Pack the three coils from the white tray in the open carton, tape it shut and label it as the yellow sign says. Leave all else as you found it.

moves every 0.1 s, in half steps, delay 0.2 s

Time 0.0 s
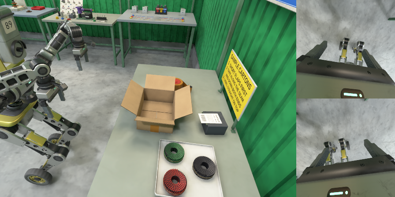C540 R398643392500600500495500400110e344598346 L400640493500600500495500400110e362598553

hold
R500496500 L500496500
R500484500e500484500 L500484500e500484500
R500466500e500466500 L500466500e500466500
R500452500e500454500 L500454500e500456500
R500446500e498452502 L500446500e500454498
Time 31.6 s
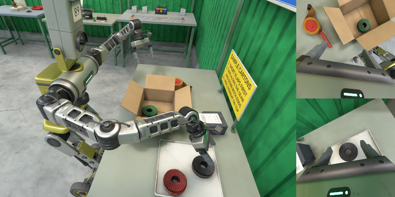C540 R575651345557579478463501407088e475613337 L502626490530590468427500432110e446617552

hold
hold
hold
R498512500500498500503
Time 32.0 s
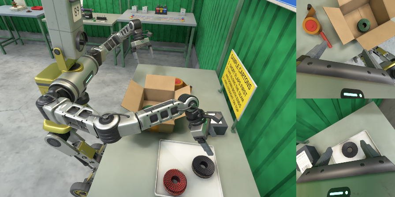C540 R574646347556579475460500409088e475612337 L502626490530590468427500432110e446617552

R494528499500494502511
R490552497500490504500
R486570498502486504508
R486580498502484504500
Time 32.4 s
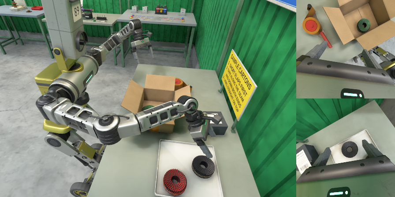C540 R573650347556580477462499407099e474615335 L502626490530590468427500432110e446617552

R485578496502484504503
R488560497500486502500
R492538499500492502500
R496518500
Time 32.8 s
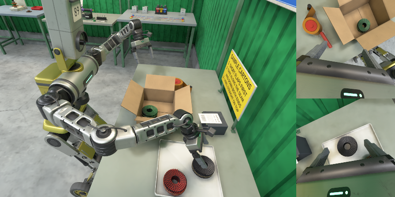C540 R570667346555582484473500404110e471622329 L502626490530590468427500432110e446617552

hold
hold
hold
R508510499
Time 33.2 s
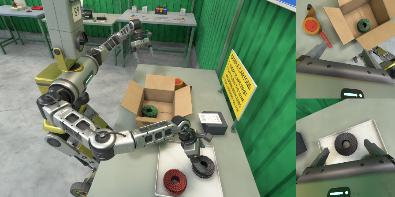C540 R569670346555582486475500403110e471624329 L502626490530590468427500432110e446617552

R516522498500498500500e510506515
R524540499e517512526
R526548499
R518550500
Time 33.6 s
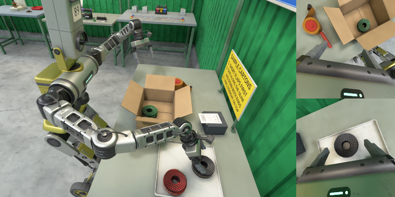C540 R572674346555582486476500403110e473625332 L502626490530590468427500432110e446617552

R510542499
R504532498
R500526500
R500516500
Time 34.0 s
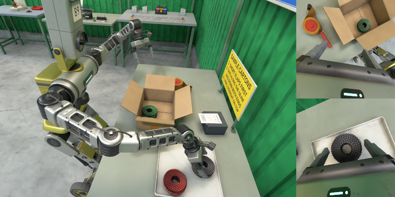C540 R575684346555582486476500403110e475630337 L502626490530590468427500432110e446617552

R500508500
hold
hold
R500500500500500500478
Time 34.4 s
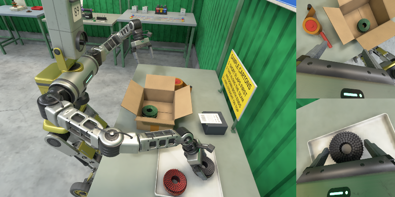C540 R575686346555582486476500403110e475631337 L502626490530590468427500432110e446617552

hold
hold
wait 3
R500484500
R500462500
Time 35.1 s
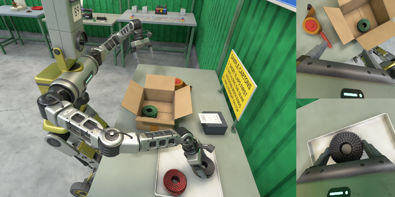C540 R575686346555582486476500403096e475631337 L502626490530590468427500432110e446617552

R502426500500504498500
R500402500500510498500
R498390498500512500500e502442498
R498388500500512500500
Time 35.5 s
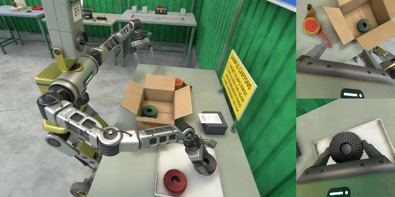C540 R575673345555582484473500404096e475625336 L502626490530590468427500432110e446617552

R495388509500514500500
R486394520500516500500
R472410541500520498500
R459432563500522498500
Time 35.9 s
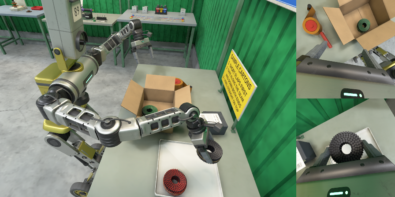C540 R574653346553582479464500407096e475616337 L502626490530590468427500432110e446617552

R448460580500522500500e502468514
R443482589500520500500e504476518
R440496593500520500500e507484523
R440500593500520500500
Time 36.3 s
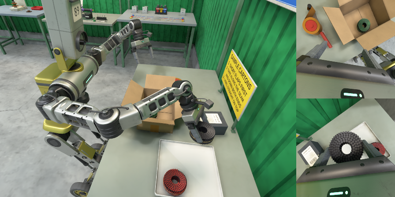C540 R563640363549582470449500414096e476607340 L502626490530590468427500432110e446617552

R440502593500520502500
R440500593500520500500
R440500593500518500500
R440500593502518500500e512486557
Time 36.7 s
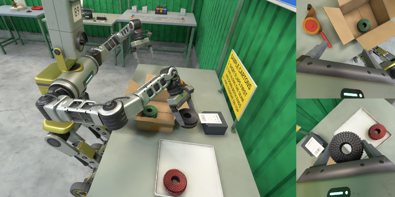C540 R550640382544582463436500423096e479605349 L502626490530590468427500432110e446617552

R438500593502520500500e507470566
R439502591500520500500e500456574
R445516584500518500500e496458575
R453530571500514500500e497476567
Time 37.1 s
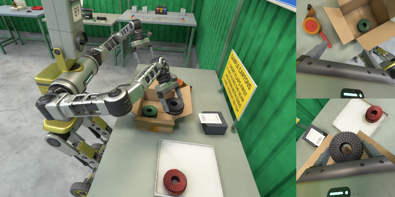C540 R538640400540582458427500432096e480602359 L502626490530590468427500432110e446617552

R470538543500510500500e499492542
R488536519e500502520
R496522504e500502504
R498508500
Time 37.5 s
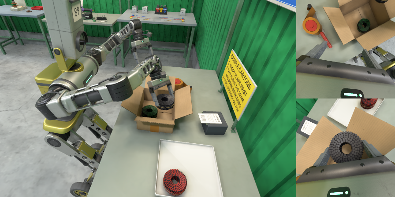C540 R530648413535582454421500439096e480596373 L502626490530590468427500432110e446617552

hold
hold
R502512500
R500532500
R500560500
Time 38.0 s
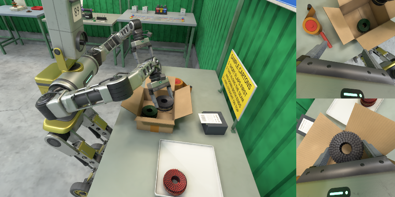C540 R530649413535582455421500439096e480597373 L502626490530590468427500432110e446617552

R500582500
R500598502
R500598502e509550509
R500586500e505540508
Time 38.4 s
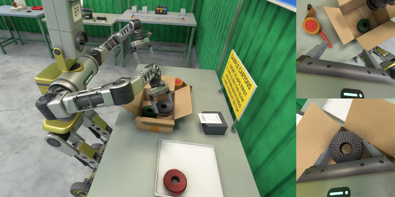C540 R530661413535582455421500439096e482603373 L502626490530590468427500432110e446617552

R500568500e503532508
R498548500
R498532500
R500516500
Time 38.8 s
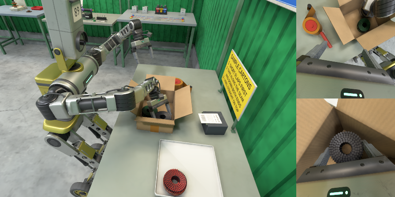C540 R530682413535582455421500439096e483614375 L502626490530590468427500432110e446617552

R500508500500500500512
hold
hold
hold
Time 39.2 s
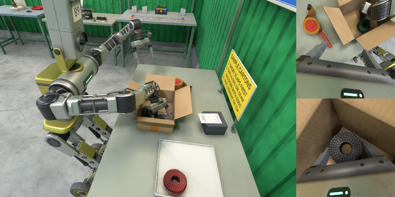C540 R530685413535582455421500439101e484616375 L502626490530590468427500432110e446617552

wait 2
R500484500
R500464500
R500434500
R500410500
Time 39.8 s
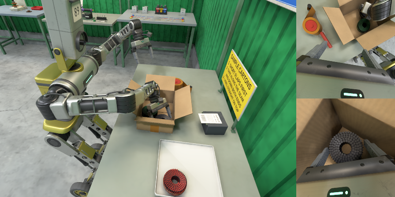C540 R530684413535582455421500439108e484615375 L502626490530590468427500432110e446617552

R500394498e491440491
R500392496500498502500e487436487
R500394482500492504500
R500402466503486506500
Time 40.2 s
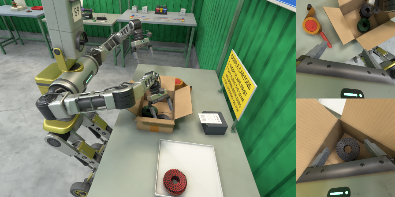C540 R530666413535582455421500439108e482606373 L502626490530590468427500432110e446617552

R500422442505480508500
R498446422505472512500
R497472412505466513500e468484391
R496488408505466513500
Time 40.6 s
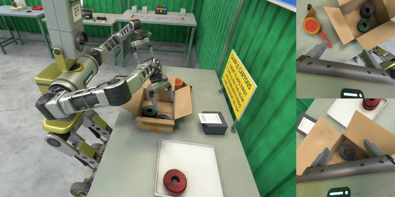C540 R530646405536584460427499431108e479595362 L502626490530590468427500432110e446617552

R496498408507466513500
R496502408507466513500
R496504408505466513500
R496508408505466513500
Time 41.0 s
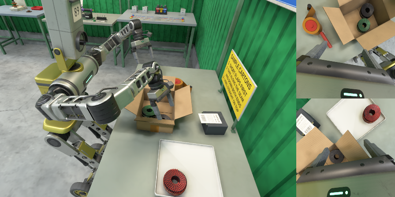C540 R529642386537589474448497415108e471594339 L502626490530590468427500432110e446617552

R498516404505466513500e448522429
R501528399505470512500
R504542403505474510500
R506554409503480508500
